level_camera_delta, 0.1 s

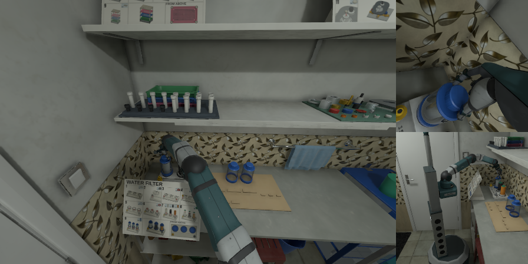R -244 649 746, 0 100 0, -47 0 88, 22, tips -6 20 124, 35 70 126, 7 44 69. Base. Camera 847, 0 50 86, 100 0 0

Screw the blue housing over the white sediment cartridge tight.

R500500500500500500482t508510500i494491498m500500499 B500500500
